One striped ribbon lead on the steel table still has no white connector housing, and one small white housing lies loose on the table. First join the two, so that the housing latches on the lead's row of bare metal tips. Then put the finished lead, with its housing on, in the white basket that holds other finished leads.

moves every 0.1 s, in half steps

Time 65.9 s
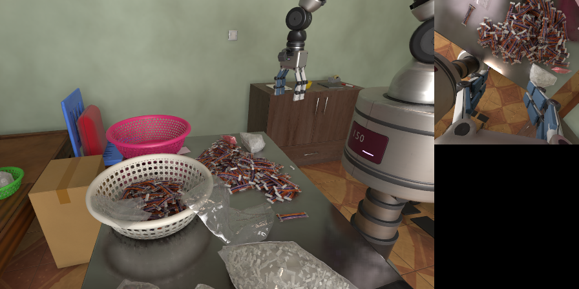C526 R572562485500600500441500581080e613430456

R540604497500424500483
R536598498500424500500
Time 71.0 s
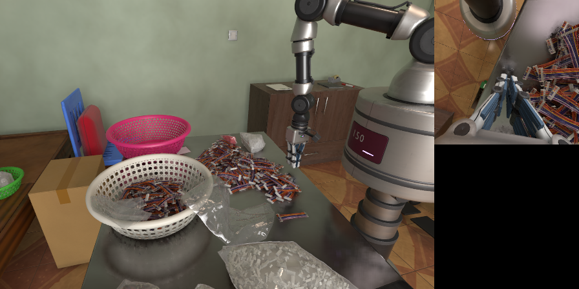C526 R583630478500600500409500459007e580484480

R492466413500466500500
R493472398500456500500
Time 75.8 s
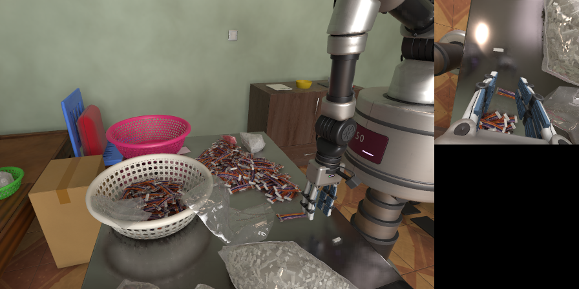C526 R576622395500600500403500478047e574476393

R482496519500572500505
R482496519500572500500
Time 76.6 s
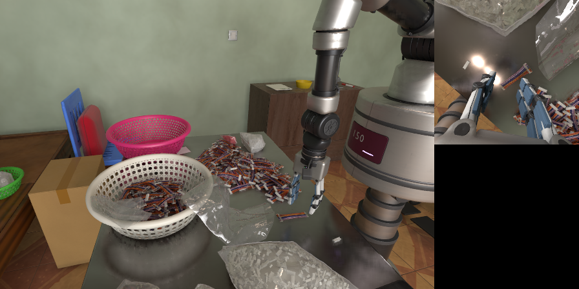C526 R568622402500600500429500571054e571475402

R483500518500572500500
R484502515500568500500
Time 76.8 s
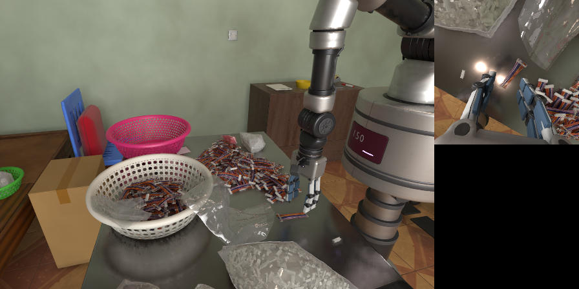C526 R567622403500600500443500582054e570475404

R485502516500564500500
R486504515500550500500
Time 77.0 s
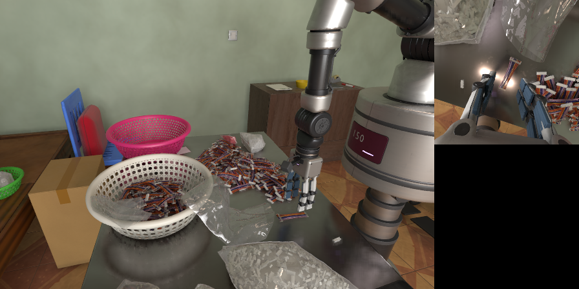C526 R565622405500600500468500595054e569476406

R488506514500536500500
R492506509500520500500
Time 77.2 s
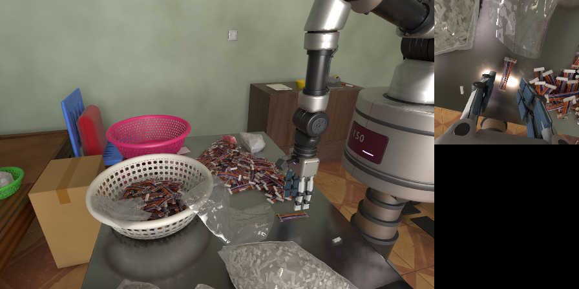C526 R564622406500600500477500597054e569476408

hold
hold
hold
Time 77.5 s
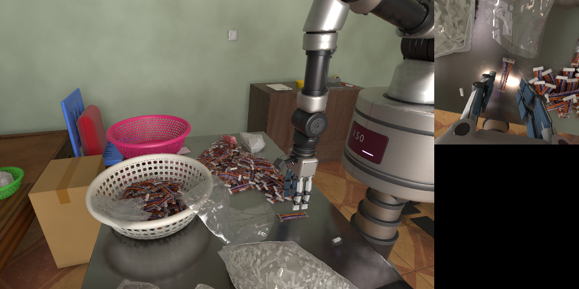C526 R564623407500600500480500598054e568476408

R499518496500500500493
R498536494500500500487
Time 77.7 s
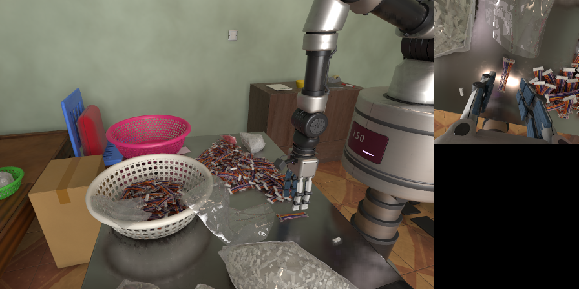C526 R564624407500600500480500598053e568477408

R498550494
R498548497
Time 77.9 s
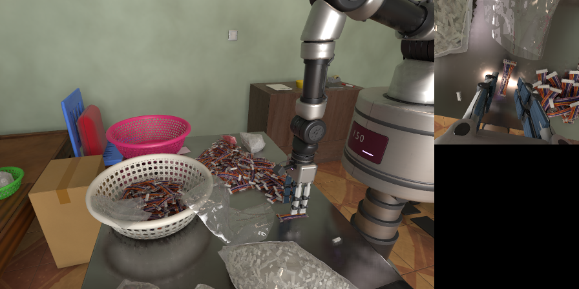C526 R563629406500600500480500598041e567482407

R499542498
R500530500
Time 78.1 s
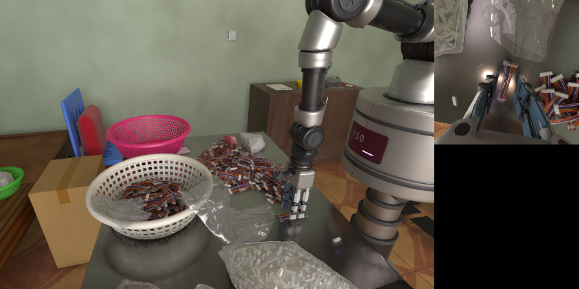C526 R563632406500600500480500598041e566487407

R500520500
R500514500
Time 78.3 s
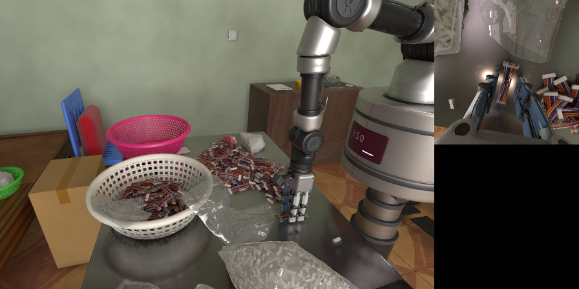C526 R563635406500600500480500598041e565489406

R499510498
R500508500
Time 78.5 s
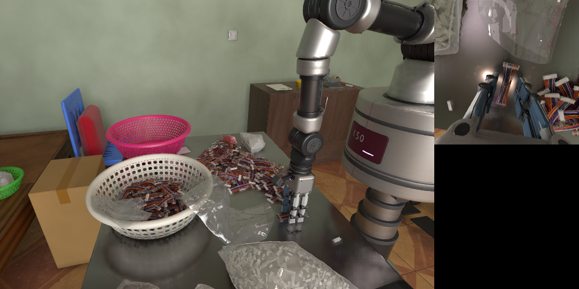C526 R563636406500600500480500598041e565490406

hold
R500506500
hold
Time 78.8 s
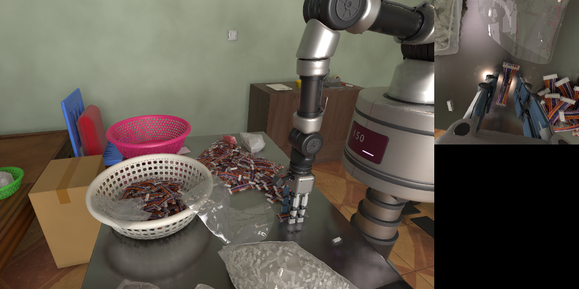C526 R563636406500600500480500598041e565490406

hold
R500502500
R500500500500500500490
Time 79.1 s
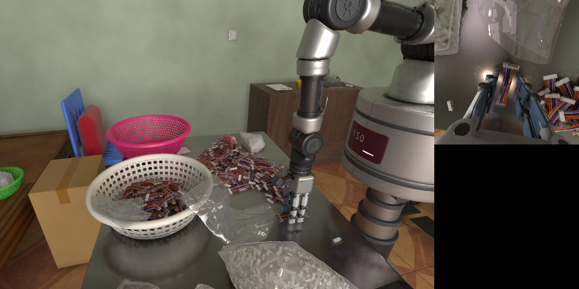C526 R563636406500600500480500598041e565490406

R500500500500500500490
R501500502500500500460
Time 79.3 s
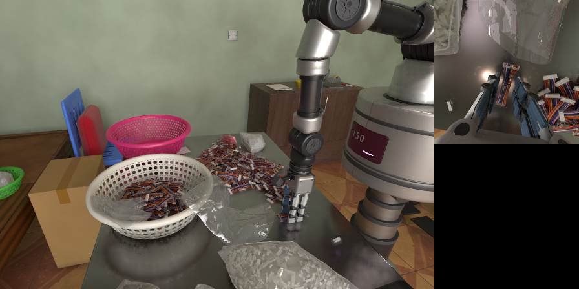C526 R563636406500600500480500598030e565490406

hold
hold
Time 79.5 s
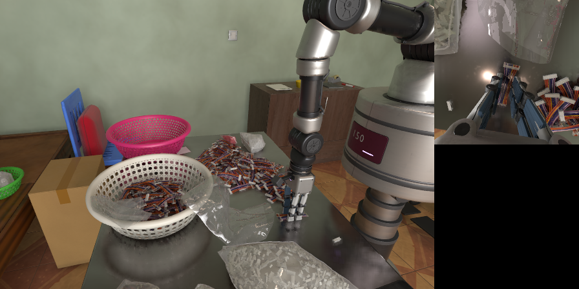C526 R563636406500600500480500598022e565490406

hold
hold
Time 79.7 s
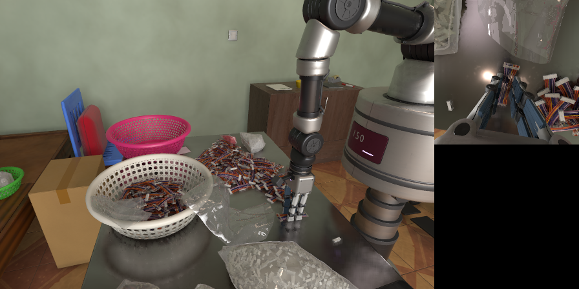C526 R563636406500600500480500598022e565490406

hold
hold
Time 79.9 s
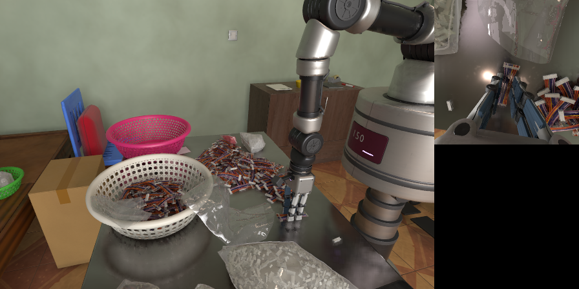C526 R563636406500600500480500598022e565490406

hold
R504480499500506500500
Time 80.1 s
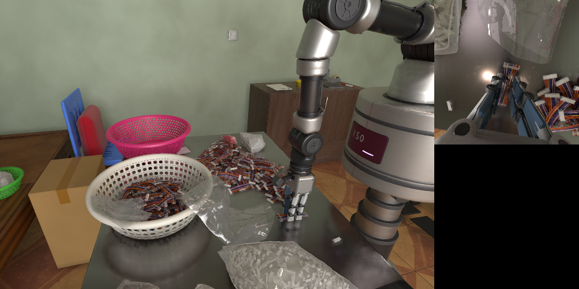C526 R563636406500600500480500598021e565490406

R510464497500516500500
R516458495500536500500
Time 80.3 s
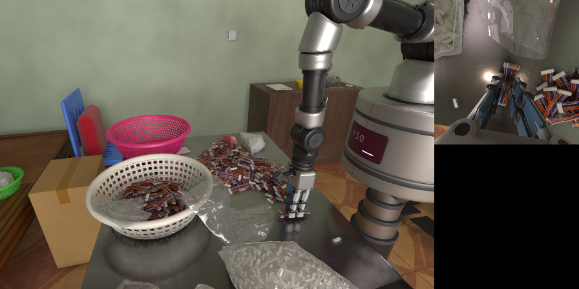C526 R565632406500600500487500599021e566487406

R524466495500554500500
R528476494500568500500
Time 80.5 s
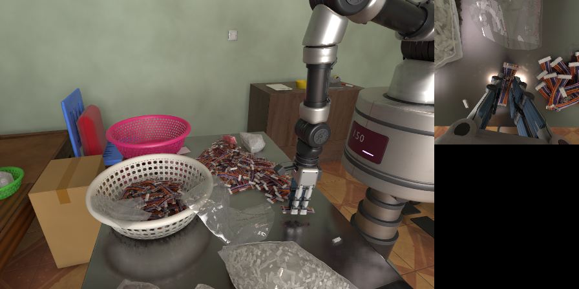C526 R566629405500600500502500600021e567483405

R531482494500574500500
R535488493499576498500
